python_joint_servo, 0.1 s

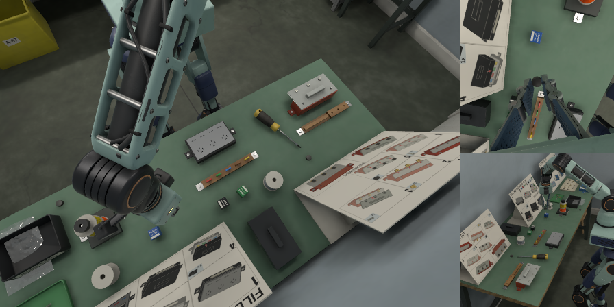R joints -11 52 -51 95 47 56 6, 519 -211 153, 1 0 -100, -89 -46 -1, 18. Torso joints 373. Base. Camera 631 -132 701, -26 21 -94, 52 85 5
arm.servo_j([-0.194, 0.899, -0.888, 1.661, 0.823, 0.980, 0.099])
arm.gripper.move(0.018)
torso.move(0.373)
base.move(0.000, 0.000, 0.000)

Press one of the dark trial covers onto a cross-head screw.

arm.servo_j([-0.318, 0.840, -0.897, 1.783, 0.824, 0.929, 0.056])
arm.gripper.move(0.009)
